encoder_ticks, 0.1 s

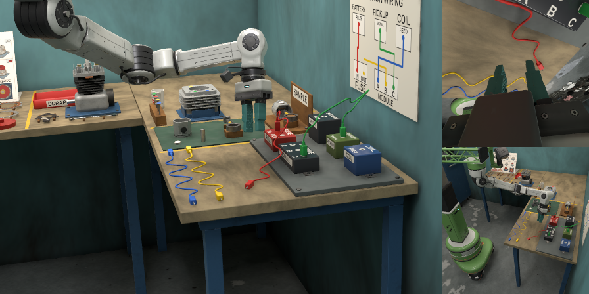R joints -45 59 72 78 -75 -98 -54, 833 -35 115, -15 -31 -94, 44 -87 21, 32. Torso joints 457. Base. Camera 144 -1731 631, 32 90 -30, 94 -35 -5
1541,2717,2869,2936,1190,934,1433,32,457,0,0,2048

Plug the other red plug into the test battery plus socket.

1581,2695,2855,2894,1158,909,1364,32,457,0,0,2048
